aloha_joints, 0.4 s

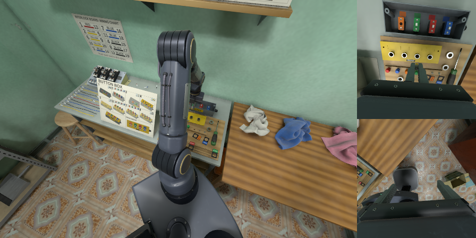R joints 3 2 15 97 -20 86 14, 376 -240 1176, 0 0 -100, 0 -100 0, 110. L joints 28 24 -15 101 -13 43 7, 357 484 921, -1 0 -100, 64 -77 0, 8. Torso joints 555. Base. Head 60 55. Camera 8 63 1557, 29 49 -82, 86 -50 0
[0.495, 0.415, -0.268, 1.771, -0.223, 0.751, 0.115, 0.08, 0.049, 0.038, 0.258, 1.690, -0.352, 1.495, 0.252, 1.00, 0.555, 0.000, 0.000, 0.000, 1.043, 0.964]

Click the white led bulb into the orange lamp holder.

[0.666, 0.620, -0.230, 1.351, -0.126, 0.924, -0.079, 0.00, 0.048, 0.037, 0.258, 1.691, -0.352, 1.496, 0.252, 1.00, 0.555, 0.000, 0.000, 0.000, 1.043, 0.964]
